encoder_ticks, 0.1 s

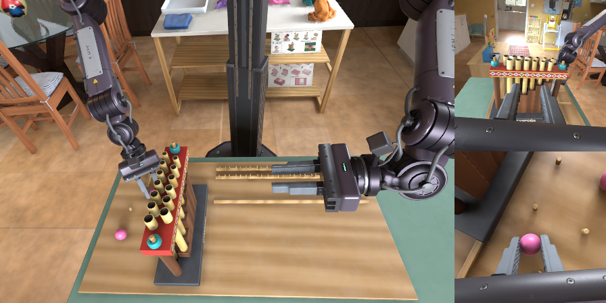R joints 56 23 -99 58 -30 -6 -112, 564 -78 28, 27 33 -91, 78 -63 0, 28. L joints 53 57 -71 58 -40 68 -152, 575 287 296, 26 -95 -18, -97 -26 0, 28. Torso joints 910. Base. Camera 831 310 662, -59 -28 -76, -37 93 -5
2689,2310,920,2710,1705,1981,769,28,2649,2698,1244,2704,1587,2819,322,28,910,0,0,2048

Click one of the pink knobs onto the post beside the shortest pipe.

2702,2328,925,2745,1691,1969,779,0,2648,2699,1244,2705,1587,2819,322,28,910,0,0,2048
